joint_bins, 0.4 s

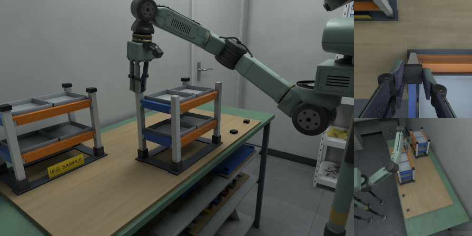R joints 7 121 -79 65 106 -108 64, 736 287 293, 16 0 -99, -1 -100 0, 26. Torso joints 611. Base. Camera 109 910 461, 57 -76 -31, -80 -60 -1

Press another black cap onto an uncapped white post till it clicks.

131 128 125 132 131 132 129 35 128 128 128 128
